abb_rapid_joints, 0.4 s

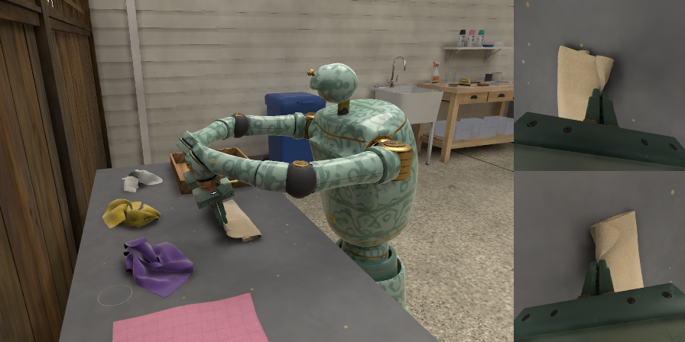R joints 112 13 -96 61 149 -121 0, 597 -85 52, -26 1 -96, -96 0 26, 2. L joints 106 12 -85 61 145 -131 8, 595 81 54, -26 1 -97, 97 -1 -26, 2. Torso joints 166. Base. Camera 821 1053 563, -31 -89 -33, -94 33 0
T_ROB_R: MoveAbsJ [111.5,12.5,-95.7,60.8,148.8,-120.6,0.1], vmax, fine, tool0;
T_ROB_R: g_MoveTo 2.5;
T_ROB_L: MoveAbsJ [106.1,11.9,-84.5,61.3,145.1,-130.8,7.6], vmax, fine, tool0;
T_ROB_L: g_MoveTo 2.5;
Set_torso [165.9];
Set_base [0.0,0.0,0.0];

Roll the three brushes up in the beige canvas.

T_ROB_R: MoveAbsJ [111.0,12.1,-95.4,59.9,147.1,-119.8,-0.9], vmax, fine, tool0;
T_ROB_R: g_MoveTo 3.2;
T_ROB_L: MoveAbsJ [105.4,11.6,-83.9,60.7,142.9,-129.9,6.4], vmax, fine, tool0;
T_ROB_L: g_MoveTo 3.2;
Set_base [0.0,-0.1,0.0];
